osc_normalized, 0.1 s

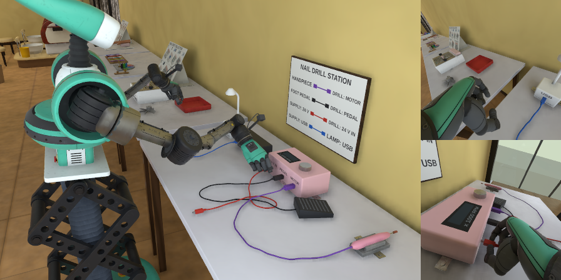R 638 -164 28, 39 -13 -91, -10 -99 10, 2, tips 17 34 106, 19 56 109, 6 45 62, -10 43 56, -22 41 51. L 473 346 173, 39 -17 -91, -43 -90 -2, 16, tips 17 -25 106, 17 -69 107, 6 -43 74, -10 -40 66, -22 -39 60. Base. Camera -4 -1155 686, 35 84 -41, 92 -39 -1

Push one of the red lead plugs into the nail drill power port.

[0.018, 0.001, -0.001, 0.000, 0.001, -0.041, 0.99, 0.000, 0.000, 0.000, 0.000, 0.000, 0.000, 0.000, 0.000, 0.000, 0.000, 0.000, 0.000, 0.000, 0.000, 0.000, 0.000, 0.000, 0.000, 0.000, 0.000, 0.000, 0.65, 0.000, 0.000, 0.000, 0.000, 0.000, 0.000, 0.000, 0.000, 0.000, 0.000, 0.000, 0.000, 0.000, 0.000, 0.000, 0.000, 0.000, 0.000]
